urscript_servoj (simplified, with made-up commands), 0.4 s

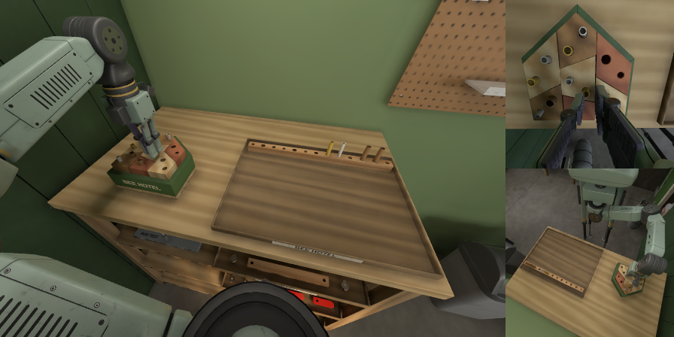R joints -85 110 74 90 68 105 0, 634 292 128, 0 -2 -100, -19 -98 2, 16. Torso joints 598. Base. Head 2 45. Camera 238 3 450, 71 2 -70, 3 -100 0
servoj([-1.4815, 1.9245, 1.2947, 1.5783, 1.1862, 1.8281, -0.0065])
rq_move(222)
set_torso([0.598])
set_base([0.000, 0.000, 0.0000])
set_head([0.0315, 0.7811])

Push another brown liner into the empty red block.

servoj([-1.4057, 1.9839, 1.2534, 1.6731, 1.0971, 1.8148, -0.2032])
rq_move(205)
set_base([0.000, 0.000, -0.0002])
